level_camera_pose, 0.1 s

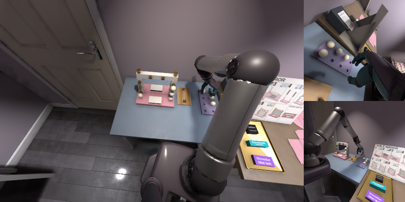R 373 608 440, -8 97 -25, 98 4 -17, 44, tips 15 18 124, 24 77 125, 6 77 126, -10 40 66, -22 39 60. Base. Camera 745, 0 85 53, 100 0 0
R593652360492597475598504483044t500500500i500500500m500500500r500500500l500500500 B500500500

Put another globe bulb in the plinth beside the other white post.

R610659361489587452598501479044
